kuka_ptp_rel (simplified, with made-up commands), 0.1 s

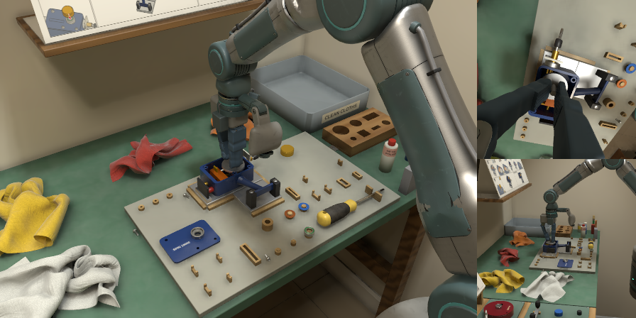R joints 9 37 91 0 52 -92, 616 -90 84, -2 0 -100, -99 11 2, 10. Torso joints 113. Base. Camera 13 436 695, 59 -53 -60, -66 -75 0

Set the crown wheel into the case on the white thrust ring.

PTP_REL {A1 0.01, A2 0.09, A3 0.02, A4 0.00, A5 -0.11, A6 -0.01}
GRIP(7.8)
